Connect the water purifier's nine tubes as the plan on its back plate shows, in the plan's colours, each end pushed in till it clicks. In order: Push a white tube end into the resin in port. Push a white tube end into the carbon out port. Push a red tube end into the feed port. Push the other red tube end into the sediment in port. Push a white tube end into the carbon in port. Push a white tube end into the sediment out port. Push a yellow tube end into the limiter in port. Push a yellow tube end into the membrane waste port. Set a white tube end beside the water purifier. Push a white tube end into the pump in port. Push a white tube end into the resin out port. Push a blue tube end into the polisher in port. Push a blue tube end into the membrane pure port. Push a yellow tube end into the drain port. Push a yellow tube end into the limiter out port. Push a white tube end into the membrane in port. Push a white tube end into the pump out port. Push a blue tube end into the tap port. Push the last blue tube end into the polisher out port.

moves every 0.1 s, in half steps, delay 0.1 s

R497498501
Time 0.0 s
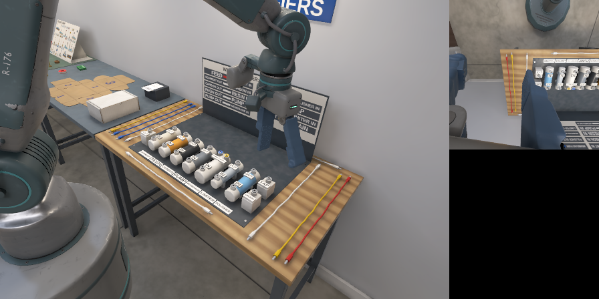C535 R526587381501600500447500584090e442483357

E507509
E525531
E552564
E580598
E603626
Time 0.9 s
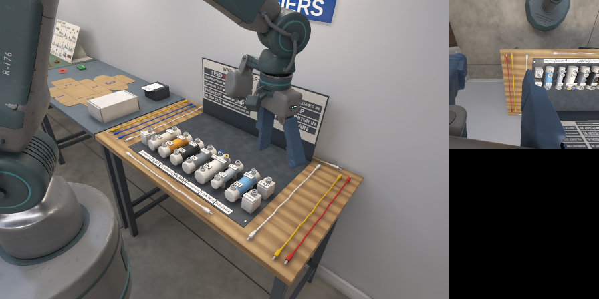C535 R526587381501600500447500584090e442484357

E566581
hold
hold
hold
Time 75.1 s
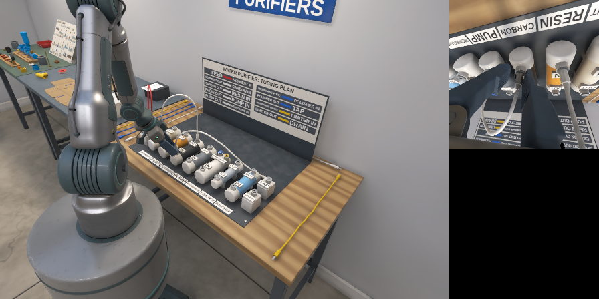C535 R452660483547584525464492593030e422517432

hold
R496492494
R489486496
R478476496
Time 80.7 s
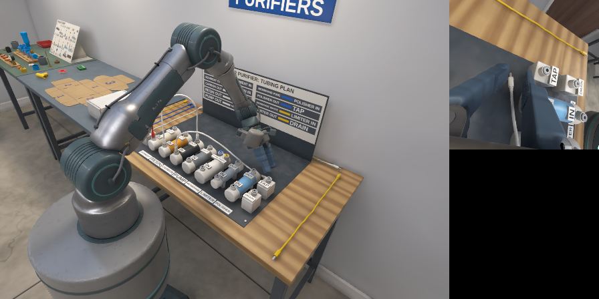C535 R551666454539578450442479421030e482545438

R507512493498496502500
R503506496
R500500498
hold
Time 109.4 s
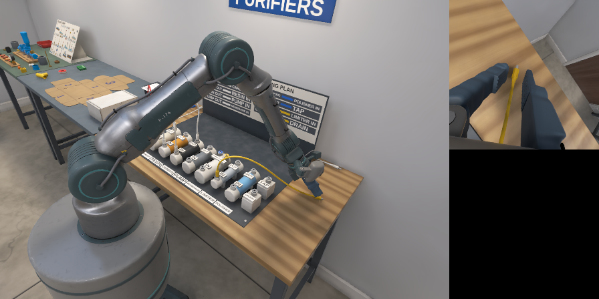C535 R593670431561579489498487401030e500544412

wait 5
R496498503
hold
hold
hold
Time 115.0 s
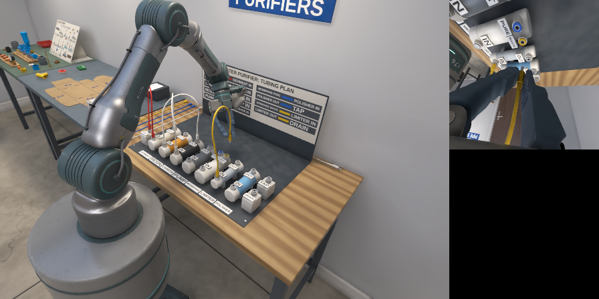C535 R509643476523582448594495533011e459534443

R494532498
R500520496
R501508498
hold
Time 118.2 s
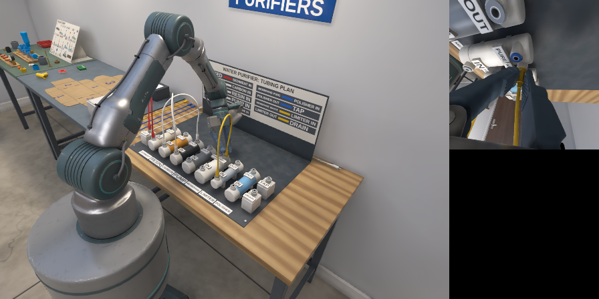C535 R508660477522585451594496535011e462540448

R497528497
R499516497
R499504497
R499498497
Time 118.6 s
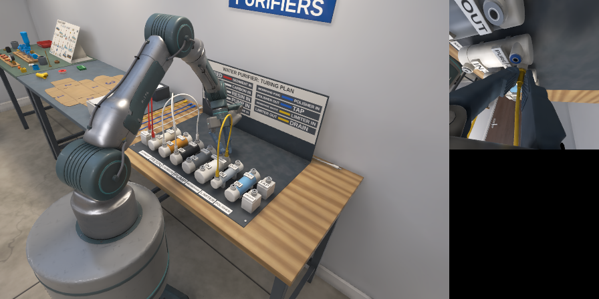C535 R508660477521585451594496534011e462540448

R499492497
R499490497
hold
hold
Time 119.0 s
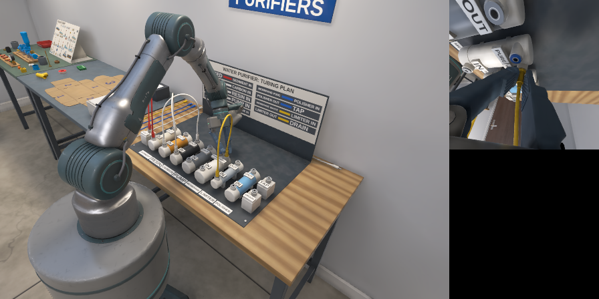C535 R508660477521585452594496535011e462539447

R499490497500500500519
hold
hold
R497494497
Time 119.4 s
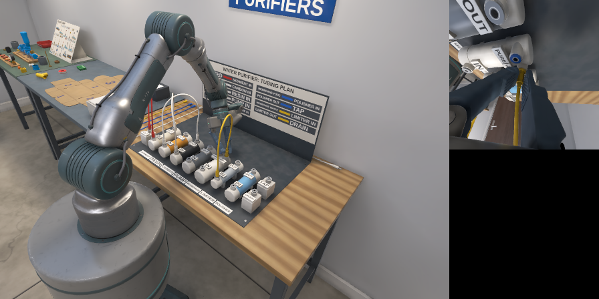C535 R509659477521585452594496535028e462538446

hold
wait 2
R498498499
R499494504
R500486511
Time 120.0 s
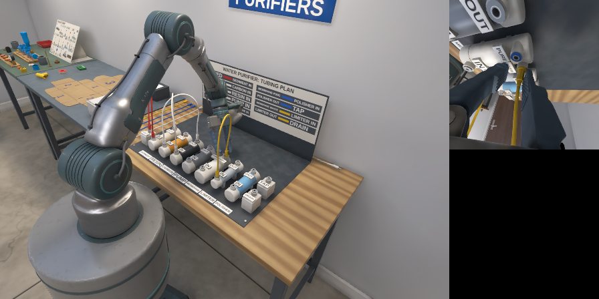C535 R508659477521585452594496535030e462539447

R499476521
R496466533
R492450538501500498500
R490432539503498497500
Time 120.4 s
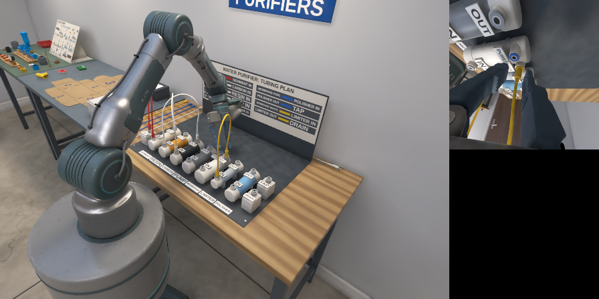C535 R508654483521585452594496535030e460538447

R491408531507496494500
R494388521512494492500
R498372510516494487500
R504362502518494484500
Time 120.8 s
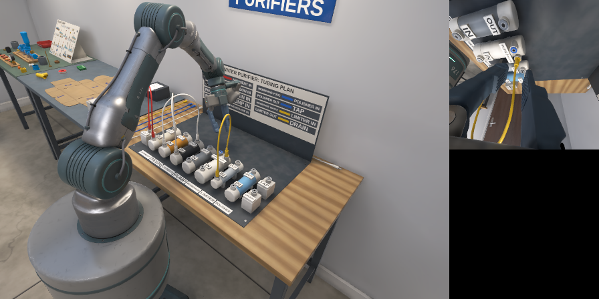C535 R506634489527587458592490537030e453528439

R506358496521494483500
R506360492523494484500
R507366490523496485500
R505376489522496484500
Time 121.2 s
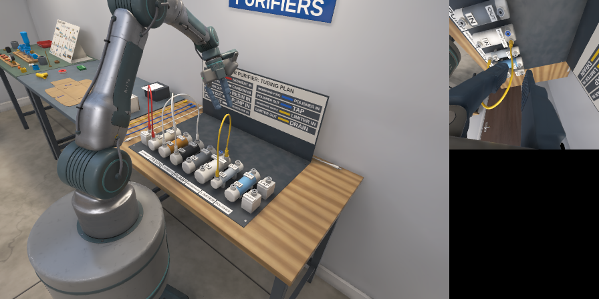C535 R508602488540588475588471538030e445514422

R505402491518496487500
R502436492512498491500
R501468494
R501488498501500498500
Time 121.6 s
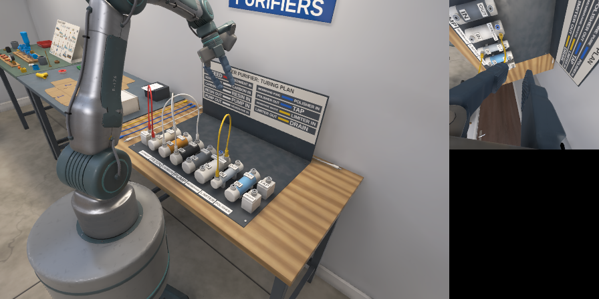C535 R508588487546587484585462536030e441509413

hold
hold
hold
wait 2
B504495500
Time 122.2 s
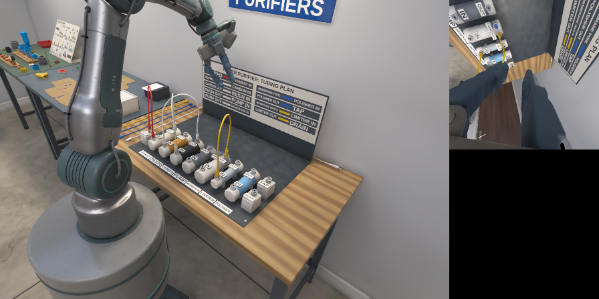C535 R508588487546587484585461536030e441509413

B511485500
B519474500
R507498492502500501500 B526464500
B531456500
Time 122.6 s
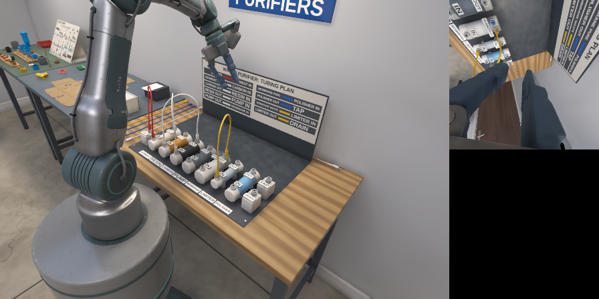C535 R517588484546587484585461536030e452509409

B536450500
B538447500
B540446501
B539447501
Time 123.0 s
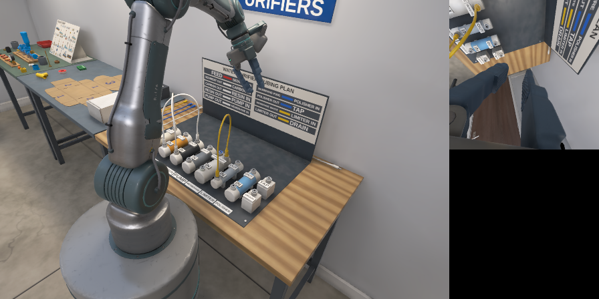C535 R540588474546587485585461536030e476509399

B536450500
B531456500
B526464500
B519474500
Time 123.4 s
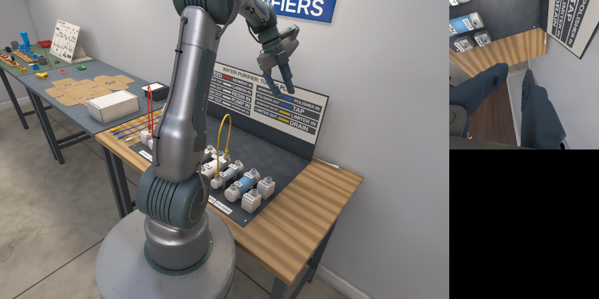C535 R563588465546587485585462536030e497508390

B511484500
hold
hold
hold
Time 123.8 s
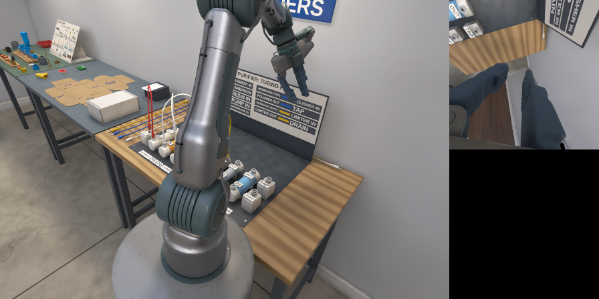C535 R569587463546587485585462536030e501508388

hold
hold
hold
hold
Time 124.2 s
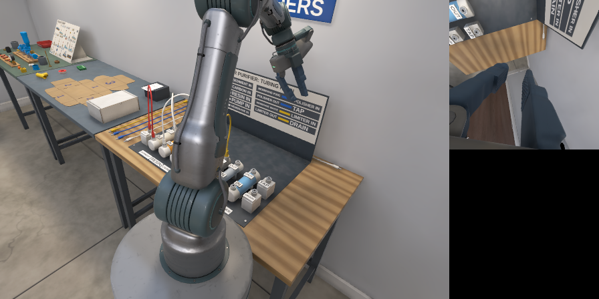C535 R569588463546587485585461536030e501509388

hold
R502498497
R511500497498496492500
R523504497497492482500
R543510496492482467500
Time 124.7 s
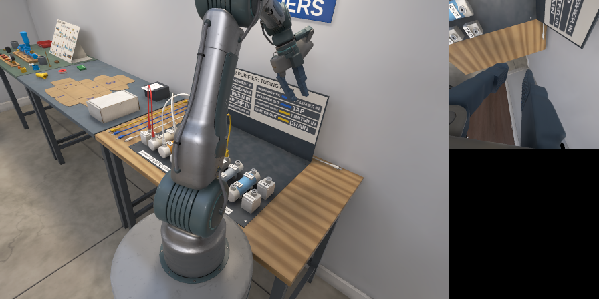C535 R570588463550586485583459538030e501509389

R563512499488472453500
R573512502485462447500
R571514505482456448500
R564516507480452452500
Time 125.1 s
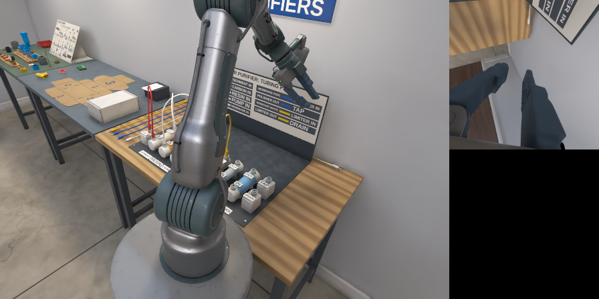C535 R583591464576564491557441557030e501509390

R556518510478450456500
R551520513478450462500
R546524515475450466500
R544528517475450470500
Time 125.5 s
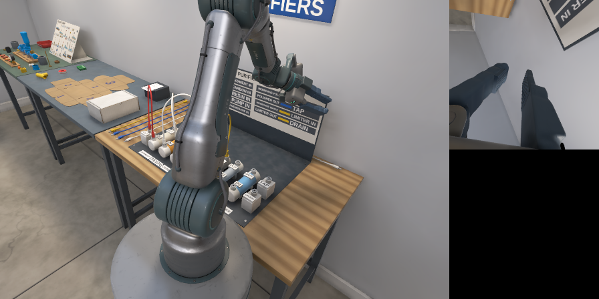C535 R595595467591539512515441579030e505511392

R541530519478450474500
R539530521480450478500
R536532521479450481500
R533534518479450483500
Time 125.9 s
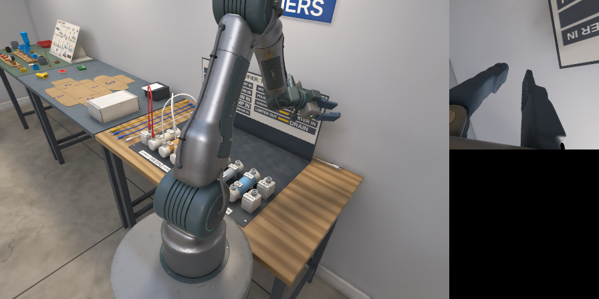C535 R603602471588527539476456586030e513514393

R533534518483450483500
R530538513484450487500
R526540512482450489500
R523538507483448489500
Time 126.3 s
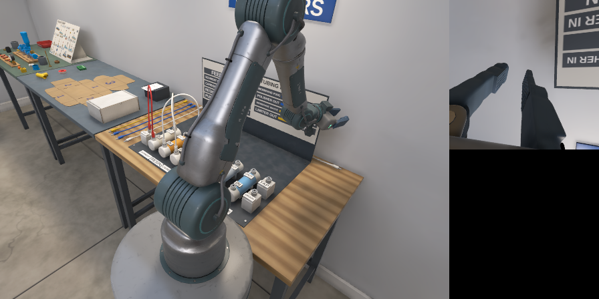C535 R610610476573525564443471577030e525518392

R520540504485448490500
R517542500485448490500
R514540499485448489500
R510538499486446491500
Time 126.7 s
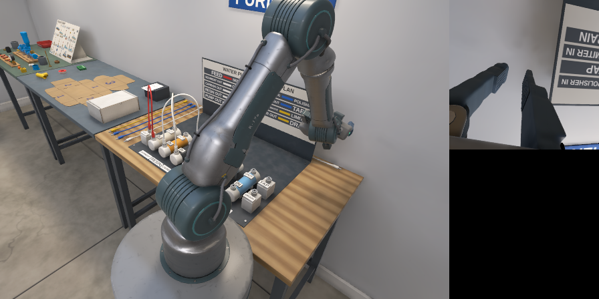C535 R614619477548529583417485554030e539524389

R504538499487444489500
R502540499487442489500
R501542497485440489500
R502544493481440491500
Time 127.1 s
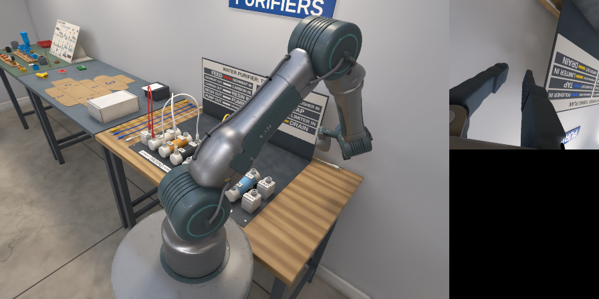C535 R616628477516535592402495518030e552534387

R502550490478442489500
R509558486476444489500
R517566481475448490500
R528576481473456493500
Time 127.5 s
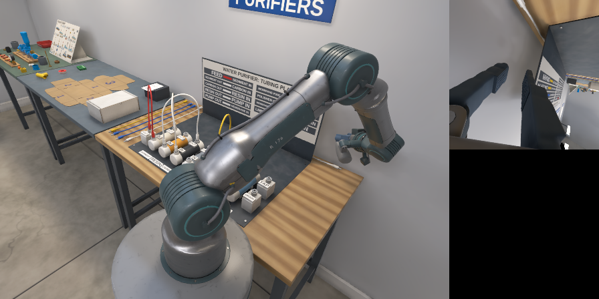C535 R619641474478552583404502473030e564549388

R533582484473464492500
R536582496477476492500
R534578506483484493500
R527566513491492496500
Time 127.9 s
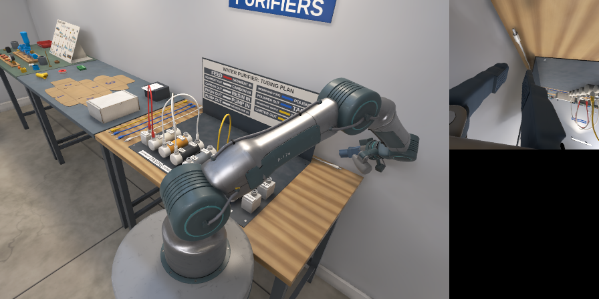C535 R625656472466564569410500456030e573570393

R520554517495498497500
R513536514
R508520511
R504508505
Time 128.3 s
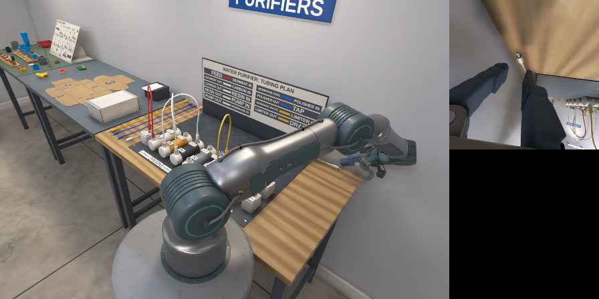C535 R630667476465567565412499453030e575582395

R501502503
hold
hold
hold
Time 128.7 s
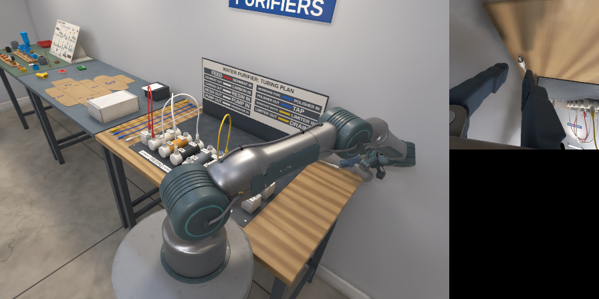C535 R630668476466567566411500454030e575583396

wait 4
R496496500
hold
hold
hold
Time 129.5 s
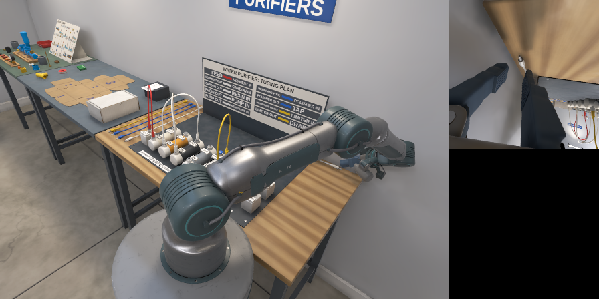C535 R630668476466567566411500454030e575582396

R495498502500498500500
R493500505
R488504514500494500500
R484508521501490498497
R479512530501488498500
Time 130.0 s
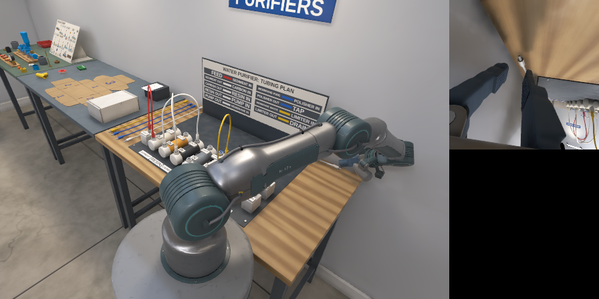C535 R628669479463567564413500450029e575586398

R478516531501488498500
R479518527501490498500
R481520519500490500500
R485520512
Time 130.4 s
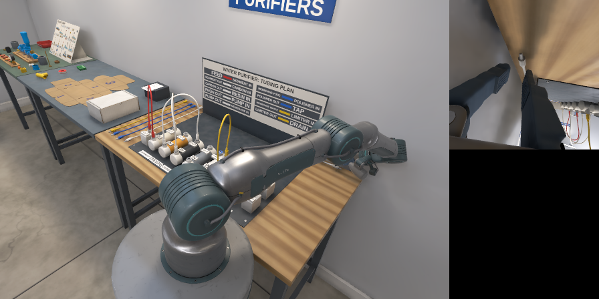C535 R625673484459567562417501444027e574594401

R491520506
R494518501503500500500
R497514498
R497510498500500500500
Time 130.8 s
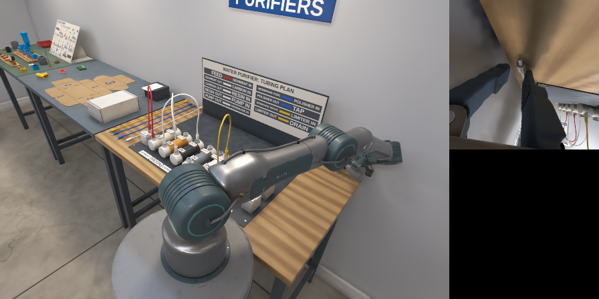C535 R624677486457567561418501442027e574599402

hold
R498506499
R498506499500500500473
hold
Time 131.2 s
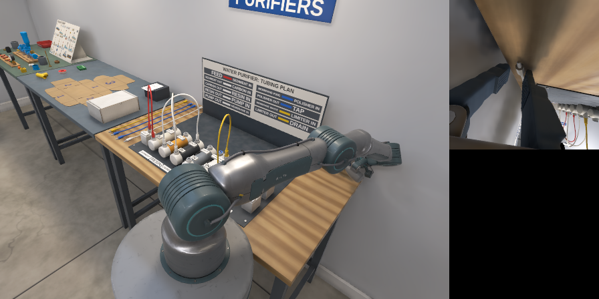C535 R624677486457567561419501442027e574601402

hold
hold
hold
hold
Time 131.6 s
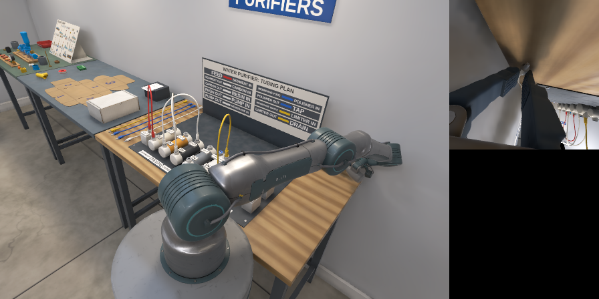C535 R624677486457566561419501442010e574602402

hold
hold
R497504498
R496500495500498497500
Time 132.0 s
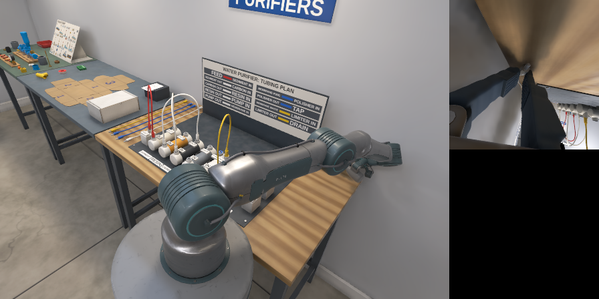C535 R624677486457566561419501442009e574601402

R494492491501494496500
R491482486502488494500
R489472484506486492500
R488468486507488491500
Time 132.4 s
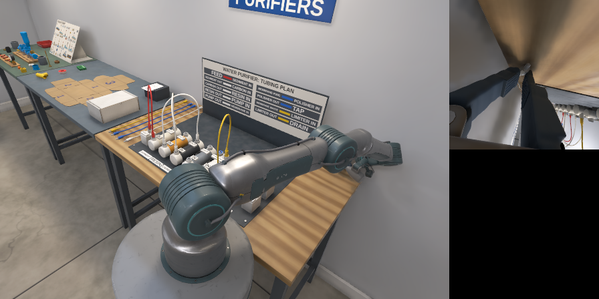C535 R623676484456567559422504438009e574597402

R490478490506492492500
R492486493503494497500
R496494496
hold
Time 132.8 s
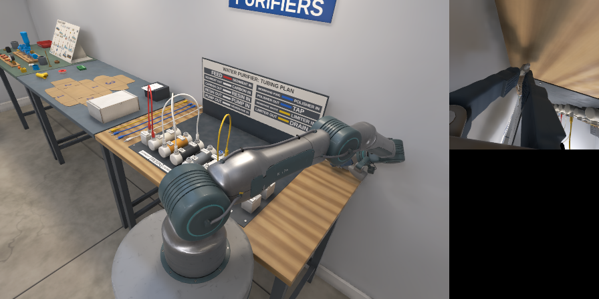C535 R622672483455567559426509433009e574593401

hold
R496492499501500499500
R496486499503500497500
R496470499505498494500
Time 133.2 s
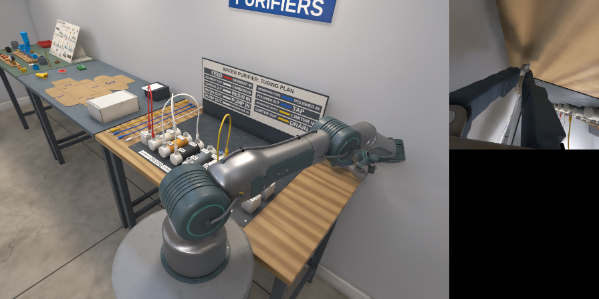C535 R622671483456567560426511433009e574591401

R496452496508496491500
R494426495512494487500
R491406495518492484500
R490394496518490481500
